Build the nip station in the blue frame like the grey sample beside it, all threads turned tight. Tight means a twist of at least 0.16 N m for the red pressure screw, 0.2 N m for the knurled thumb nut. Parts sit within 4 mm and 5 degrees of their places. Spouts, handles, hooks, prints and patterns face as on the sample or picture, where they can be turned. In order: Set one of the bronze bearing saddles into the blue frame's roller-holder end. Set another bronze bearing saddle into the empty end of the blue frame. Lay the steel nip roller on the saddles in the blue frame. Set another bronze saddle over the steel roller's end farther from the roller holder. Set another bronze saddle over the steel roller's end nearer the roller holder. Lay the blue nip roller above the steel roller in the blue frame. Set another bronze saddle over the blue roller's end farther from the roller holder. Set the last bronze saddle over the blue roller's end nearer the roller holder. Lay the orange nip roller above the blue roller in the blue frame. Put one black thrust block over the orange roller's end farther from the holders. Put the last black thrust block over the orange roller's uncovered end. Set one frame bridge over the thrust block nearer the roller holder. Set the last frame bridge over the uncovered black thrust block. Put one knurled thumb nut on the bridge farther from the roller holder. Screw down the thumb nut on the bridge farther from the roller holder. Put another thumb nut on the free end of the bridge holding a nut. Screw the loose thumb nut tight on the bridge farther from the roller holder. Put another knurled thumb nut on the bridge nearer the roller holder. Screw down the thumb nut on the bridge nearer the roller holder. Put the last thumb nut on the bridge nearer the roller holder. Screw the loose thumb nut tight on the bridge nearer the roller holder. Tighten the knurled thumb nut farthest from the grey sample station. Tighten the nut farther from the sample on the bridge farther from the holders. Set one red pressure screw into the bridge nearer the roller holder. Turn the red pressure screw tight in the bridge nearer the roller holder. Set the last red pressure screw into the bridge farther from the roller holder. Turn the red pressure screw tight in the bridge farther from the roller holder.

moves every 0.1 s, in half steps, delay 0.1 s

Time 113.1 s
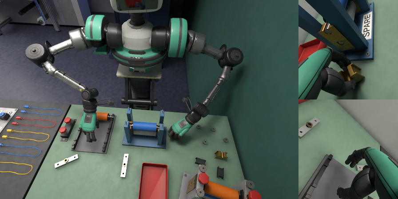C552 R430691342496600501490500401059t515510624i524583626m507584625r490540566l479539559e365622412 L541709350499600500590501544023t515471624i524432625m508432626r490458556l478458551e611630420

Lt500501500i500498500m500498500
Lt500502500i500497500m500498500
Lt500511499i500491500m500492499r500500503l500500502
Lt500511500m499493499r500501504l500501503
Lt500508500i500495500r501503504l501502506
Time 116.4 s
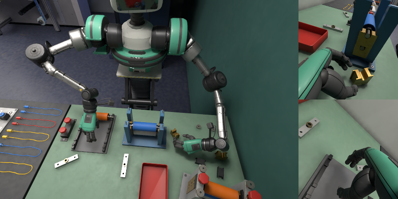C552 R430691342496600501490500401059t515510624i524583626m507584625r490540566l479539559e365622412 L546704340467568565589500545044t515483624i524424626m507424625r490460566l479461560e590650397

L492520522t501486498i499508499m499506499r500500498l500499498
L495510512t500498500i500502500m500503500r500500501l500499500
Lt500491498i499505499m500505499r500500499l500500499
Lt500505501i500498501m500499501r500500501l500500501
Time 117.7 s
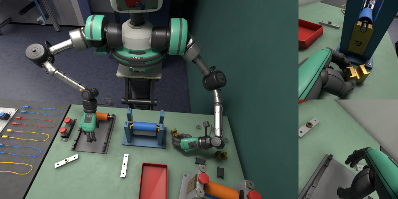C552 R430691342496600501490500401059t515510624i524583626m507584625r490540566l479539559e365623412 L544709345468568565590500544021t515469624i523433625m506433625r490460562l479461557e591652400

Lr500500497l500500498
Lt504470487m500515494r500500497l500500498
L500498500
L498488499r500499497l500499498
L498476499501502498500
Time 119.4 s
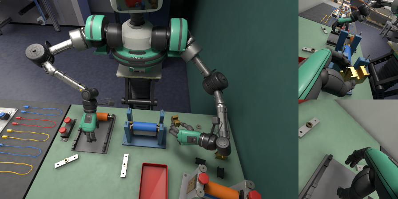C552 R430691342496600501490500401059t515510624i524583626m507584625r490540566l479539559e365622412 L536664340482553583598501521021t514470624i523434625m506434625r490457556l478458551e584642385

L445432503497528500500e469458460
L434462509486528501500e466476468
L434496515480524501500e475492483
L444516515479518500500e487492491
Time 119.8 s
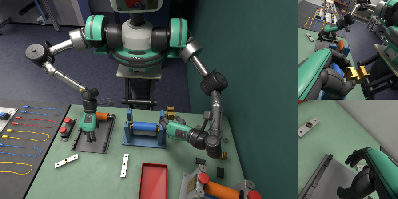C552 R430692342496600501490500401059t515510624i524583626m507584625r490540566l479539559e365623412 L525649341499555584600501501021t514470624i523434625m506434625r490457556l478458551e577634376

L465526512486510501500e495496496
L483522507493504502500
L496512502496502502500
Lt505471488i499517494
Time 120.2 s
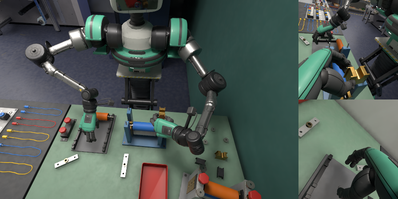C552 R430691342496600501490500401059t515510624i524583626m507584625r490540566l479539559e365623412 L517654343506564577600501491021t514470624i523434625m506434625r490457556l478458551e575633374

hold
hold
hold
hold
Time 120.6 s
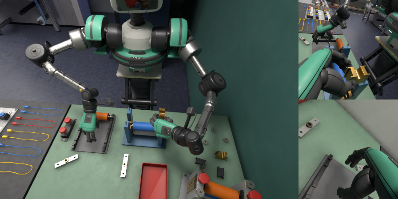C552 R430691342496600501490500401059t515510624i524583626m507584625r490540566l479539559e365623412 L517655343506564576600501491021t515470624i524434625m506434625r490457556l478458551e575634374

L499496502
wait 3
L501500498501500498500
L503504497503498497500t506470488i497517494
L504508498504498498500
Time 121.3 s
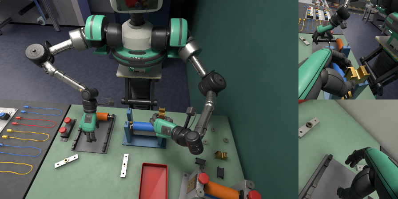C552 R430691342496600501490500401059t515510624i524583626m507584625r490540566l479539559e365623412 L517655343507564576600501491021t515470624i524434625m506434625r490457556l478458551e575634374

L504508498504498498500
L504508498
L503508497501498498500
L501508498501500498500
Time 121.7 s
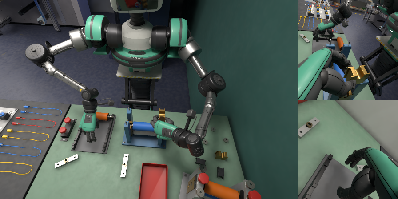C552 R430691342496600501490500401059t515510624i524583626m507584625r490540566l479539559e365623412 L518657342506562578600500492021t516470624i523434625m506434625r490457556l478458551e574634374

L500508500m500513495
L500510500
L500510500
L500508500
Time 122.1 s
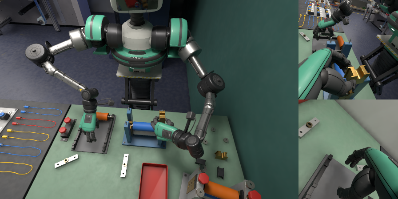C552 R430691342496600501490500401059t515510624i524583626m507584625r490540566l479539559e365623412 L518659342507562578600499492021t516470624i523434625m506434625r490457556l478458551e574635374

hold
hold
hold
L500506500
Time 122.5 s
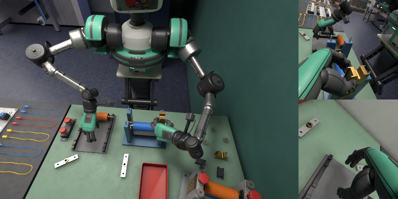C552 R430691342496600501490500401059t515510624i524583626m507584625r490540566l479539559e365623412 L518661342507562578600499492021t516470624i523434625m507434625r490457556l478458551e574635374

L500520500
L499540502
L500554503
L500554503
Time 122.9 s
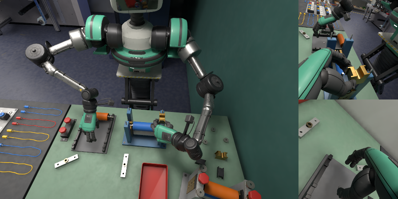C552 R430691342496600501490500401059t515510624i524583626m507584625r490540566l479539559e365623412 L518666342507562578600499492021t516470624i523434625m507434625r490457556l478458551e573637375

L499546502500498500500
L499532502
L499520502
L499512502
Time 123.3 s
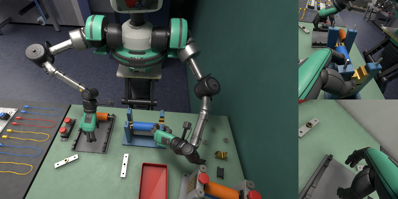C552 R430691342496600501490500401059t515510624i524583626m507584625r490540566l479539559e365623412 L518676342506562578600499493021t515470624i523434625m507434625r490457556l478458551e571641375

L499508502
hold
hold
L500498500
hold
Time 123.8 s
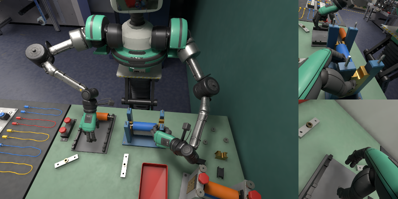C552 R430691342496600501490500401059t515510624i524583626m507584625r490540566l479539559e365623412 L518678342506562578600499493021t515470624i523434625m507434625r490457556l478458551e570641375

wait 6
Lt505472489
Lt502486496i499508498m499506498
Lt500501500i500499500m500500501
Lm500499500
Lt500501500i500498500m500498500
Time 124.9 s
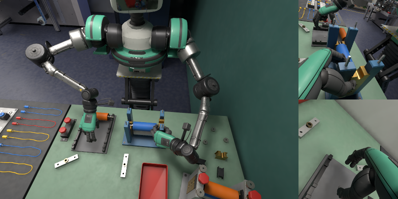C552 R430691342496600501490500401059t515510624i524583626m507584625r490540566l479539559e365623412 L518678342506562578600499493023t515471624i523434625m506434625r490457556l478458551e570641375

Lt500501500i500498500m500498500
Lt501502500i500497500m500497500
Lt501507500i500494500m500495500r500501502l500501501
Lt500506500i500496500r500502506l501502505
Lr500502504l501501504
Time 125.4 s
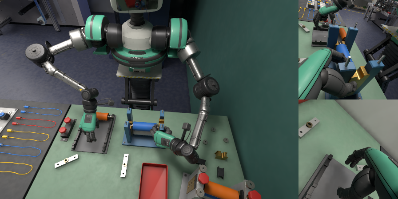C552 R430691342496600501490500401059t515510624i524583626m507584625r490540566l479539559e365623412 L518678342506562578600499493031t515475624i523429625m507429625r490457556l478459551e570641375

Lr500502506l501501503
L500494500r500501505l501502503
L500482500r500501505l501502503
L500458500r500500502
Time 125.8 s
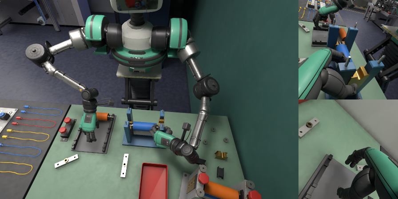C552 R430691342496600501490500401059t515510624i524583626m507584625r490540566l479539559e365623412 L518677342506562578600499493038t515480624i523427625m507427625r490460563l479461556e570641375

L500432500r500500501l500500501
L500412497r500500501l500499501
L501398496i500499500m500499500
L523404488500492500500t500503500i500497500m500497500l500499501
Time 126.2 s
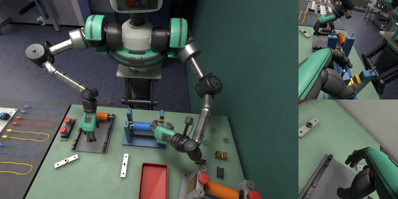C552 R430691342496600501490500401059t515510624i524583626m507584625r490540566l479539559e365623412 L518664341506562578600499493038t515480624i523427625m507427625r490460566l479462558e573637375

L556422477494478500500e545462512
L580444471492468501500l500500501e560464523
L590462469492464501500
L591478471490464499500
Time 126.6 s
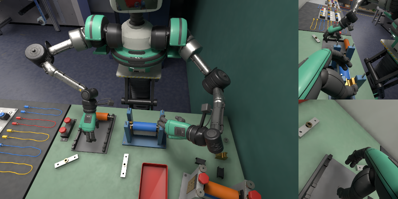C552 R430691342496600501490500401059t515510624i524583626m507584625r490540566l479539559e365622412 L528647337495565576600499507043t515482624i523424625m507424625r490460566l478461559e581630377

L589486471489464498500
L583500474487466497500
L576512479485466495500
L571524485484468491500
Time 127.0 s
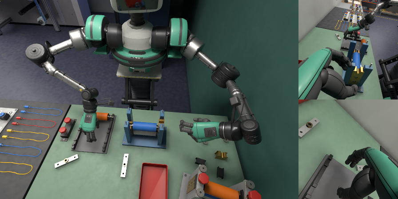C552 R430691342496600501490500401059t515510624i524583626m507584625r490540566l479539559e365623412 L546644330476571566594500534043t515482624i523424625m507424625r490460566l478461560e592627385

L567532487482468490500
L564536487482468490500
L560542489482470487500e538490554
L558546492482470487500e537486555
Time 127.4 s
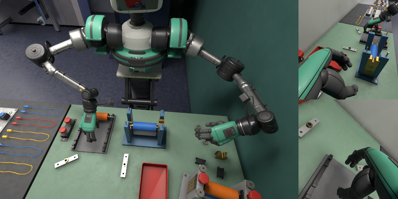C552 R430691342496600501490500401059t515510624i524583626m507584625r490540566l479539559e365623412 L561651326467581549583500556043t515482624i523424625m507424625r490460566l478461560e601626396

L556548493483470486500
L553550493483470483500
L551554493483470483500
L551556493484470481500
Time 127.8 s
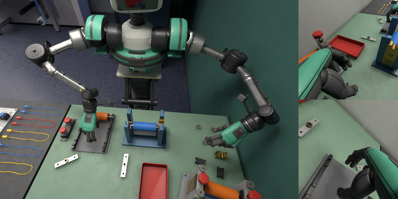C552 R430691342496600501490500401059t515510624i524583626m507584625r490540566l479539559e365623412 L573662324468590531568500573043t515483624i523424625m507424625r490460566l478461560e608623407

L549558495486470480500
L548560494487472478500
L546560495487472478500
L545562494487472478500
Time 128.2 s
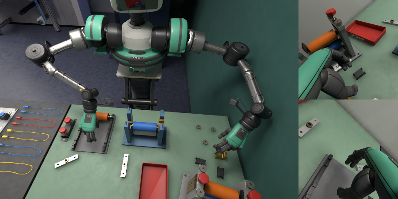C552 R430691342496600501490500401059t515510624i524583626m507584625r490540566l479539559e365623412 L584675322477596514550499586043t515483624i523424625m507424625r490460566l478461560e612620417

L545564494488472477500
L541560496491474477500
L532550496493478481500
L525540495495482485500
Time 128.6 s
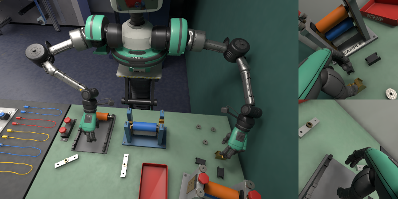C552 R430691342496600501490500401059t515510624i524583626m507584625r490540566l479539559e365623412 L594689320491600503532500595043t515483624i523424625m507424625r490460566l478461560e613618421

L518530497498486487500
L511518499498492493500
hold
hold
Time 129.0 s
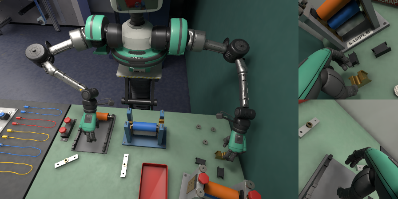C552 R430691342496600501490500401059t515510624i524583626m507584625r490540566l479539559e365623412 L599695319500600500522500598043t515483624i523424625m507424625r490460566l478461560e613619421

hold
L500508500501500498500
L500516500
L499530502
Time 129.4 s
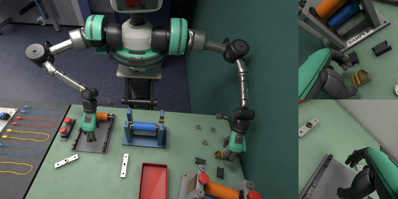C552 R430691342496600501490500401059t515510624i524583626m507584625r490540566l479539559e365623412 L599696319500600500521500598043t515483624i523424625m507424625r490460566l478461560e613619421

L499538502
L502542501
L500538500t500497500i500503500m500503500
L500530500t500496500i500502500
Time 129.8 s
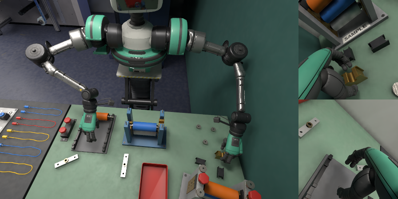C552 R430691342496600501490500401059t515510624i524583626m507584625r490540566l479539559e365623412 L599705319500600500522500598043t515482624i523424625m507424625r490460566l478461560e612623419

L499520502t501485498i500507499m500507498r500500498l501500498
L500510500t500498500i500501500m500501500r500500499l501500500
Lt501490498i500506499m500506498r500500498l500500499
Lt499506501i500499501m500499501r500500501l500500501
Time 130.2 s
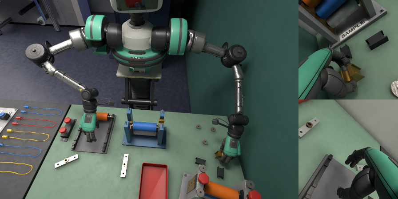C552 R430691342496600501490500401059t515510624i524583626m507584625r490540566l479539559e365623412 L599709319500600500522500598030t515474624i523429625m507429625r490460565l479461559e611625418

Lt500501501i500501501m500501501
Lt499500501i500505500m500498501
Lt500496500i500506500
Lt500495500i500506500
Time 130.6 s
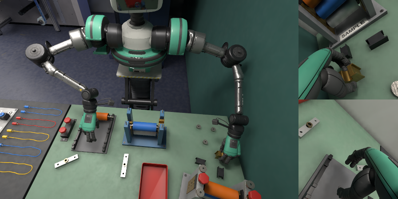C552 R430691342496600501490500401059t515510624i524583626m507584625r490540566l479539559e365623412 L599709319500600500522500598028t515474624i523432626m507429625r490460566l479461559e611625418

Lt500496500i500500499
Lt501494499i500504499m500503499
Lt502482494i499510497m499510497r500500498l500499498
Lt503471489i498517495m499515495r500500497l501500497
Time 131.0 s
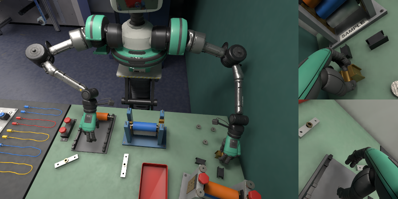C552 R430691342496600501490500401059t515510624i524583626m507584625r490540566l479539559e365623412 L599709319500600500522500598024t515471624i524433626m507430625r490460566l479461559e611625418

Lt504469487i497519494m499514495l501500497
Lt504469487i497519494m500514495r500500497l501500497
Lr500500497
Lt504468486l500500498
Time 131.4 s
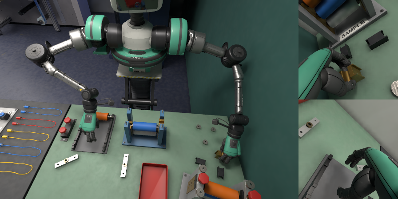C552 R430691342496600501490500401059t515510624i524583626m507584625r490540566l479539559e365623412 L599709319500600500522500598021t515470624i523434625m506433624r490460562l479461556e611625418

Lm499513495r500500497l500500498
L499498502
L496490502r500499497l500499498
L493480502500502500500
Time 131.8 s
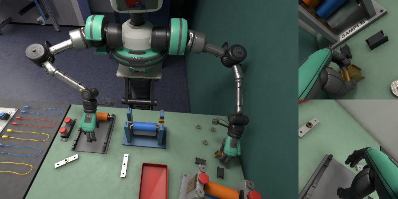C552 R430691342496600501490500401059t515510624i524583626m507584625r490540566l479539559e365623412 L599709320500600500522500598021t515469624i523434626m506433625r490460559l479460553e611625418

L479478506500506500500
L461482514500508500500i498520493r499499499l500499499
L452486519500510500500
L446488522500512500500
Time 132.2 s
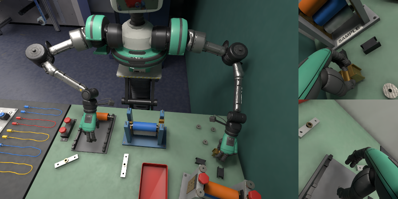C552 R430691342496600501490500401059t515510624i524583626m507584625r490540566l479539559e365623412 L593706322500600501526499597021t515469624i524434626m506433625r490459557l478459552e612623419

L430490526500516500500r500499499l500499499
L414490532499520502500
L405492537499522502500
L401494541500522500500
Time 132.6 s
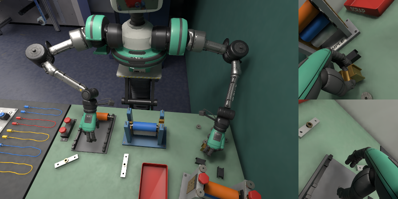C552 R430691342496600501490500401059t515510624i524583626m507584625r490540566l479539559e365623412 L577704328500600500538500592021t515469624i525434626m507433625r490458556l478458551e613620421

L399494540500522500500
L401494538500522500500
L401496538502522501500
L405498537500522503500
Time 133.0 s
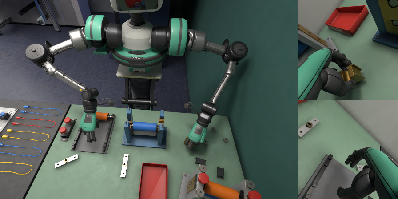C552 R430691342496600501490500401059t515510624i524583626m507584625r490540566l479539559e365623412 L556703336501600500553500585021t515469624i525434626m507433625r490458556l478458551e612622421

L419504533500518503500e492520482
L439510524500514500500e492518482
L465514512500508500500
L488516505
